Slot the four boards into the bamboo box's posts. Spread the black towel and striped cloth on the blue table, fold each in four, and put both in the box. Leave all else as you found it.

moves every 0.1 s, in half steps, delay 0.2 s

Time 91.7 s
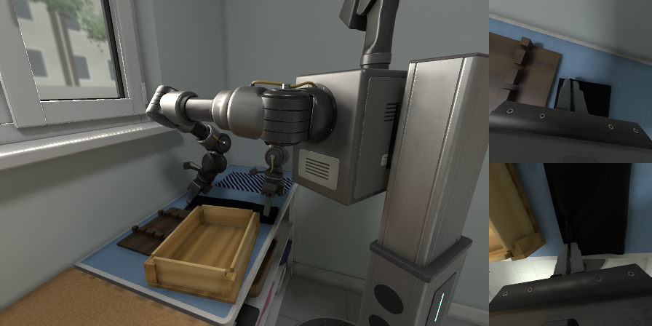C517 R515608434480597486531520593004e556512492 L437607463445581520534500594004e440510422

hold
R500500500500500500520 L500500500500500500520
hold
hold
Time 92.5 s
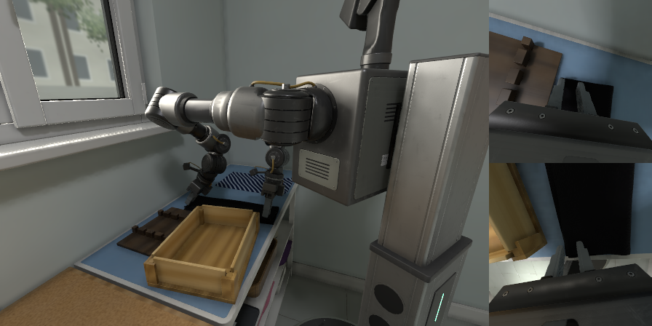C517 R515608434480597486531520593024e556512491 L437607463445581520534500594024e440510422

hold
L501496498
R497494493503500509500 L497480491
R496484488506500519500 L494462484500504500500
R496454488503498509500 L492442487501518498500
R501430498498500492500 L495440494502534497500
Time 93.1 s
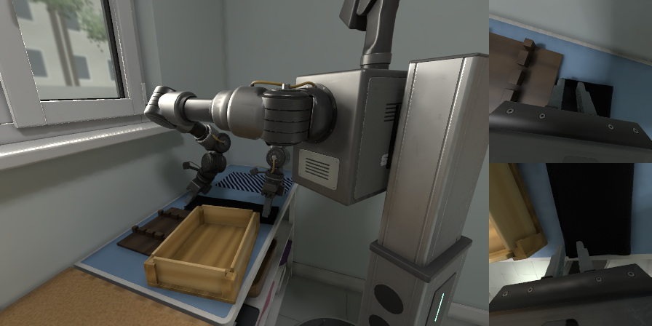C517 R515607433475596487530520593024e556512491 L437604461445581521535500594024e439507420

R518438534498502482500 L497462505502554494500e441490384
R538468572502502482500 L498492511502568494500e436526354
R553494600506502485500 L496508512503574495500
R557504607507502486500 L498510513505576496500
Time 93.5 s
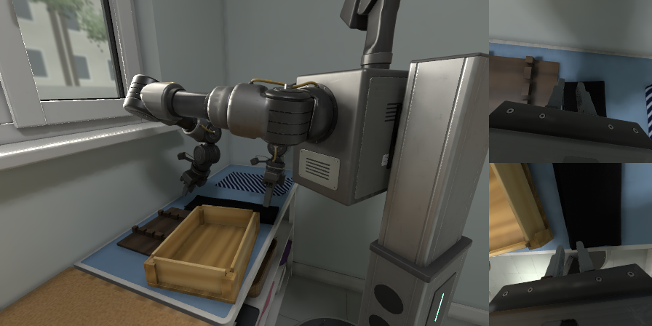C517 R518597438481597488532518593024e559503494 L436596461456582537562498578024e429505400

R558508606506504487500 L501508513506576495500
R558508606508504488500e558484547 L500508510506578495500
R558510606508504488500 L502508508508578496500
R556508606508502488500 L503510507506578495500
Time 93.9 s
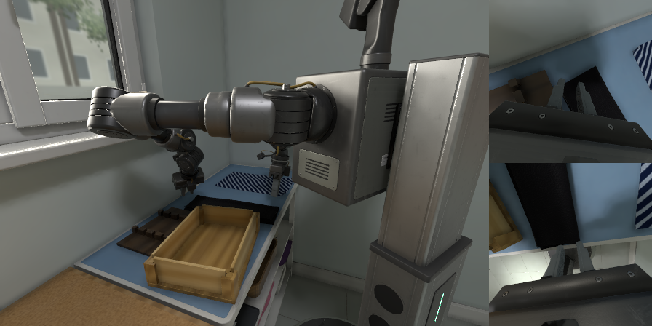C517 R529598458489599492535511593024e571500505 L436598463482582554592494540024e423511376

R556508606508502488500 L502512504507578493500
R553508602508502488500 L502512504505574493500e500502500
R544508581507502490500 L502510501503560495500e499498516
R532504559505502493500 L502504501502546497500
